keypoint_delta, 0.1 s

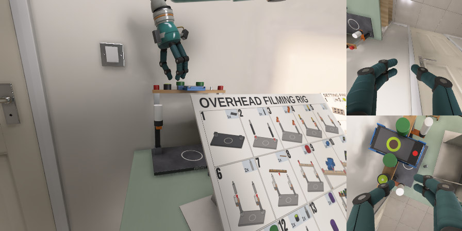R 4 -56 450, 20 96 21, 61 5 -79, 38, tips 0 -28 145, 12 27 147, -12 27 146. L -336 -262 236, -15 91 40, -93 0 -36, 28, tips 0 23 145, 12 -22 147, -12 -22 147. Base. Head -46 11. Camera 270, 0 18 98, 100 0 0

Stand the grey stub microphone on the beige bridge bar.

R535533469478506488497502492t500500500i500500500m500499500 L500500500504500502495500498t500500500i500500500m500500500 B500500500 E501500
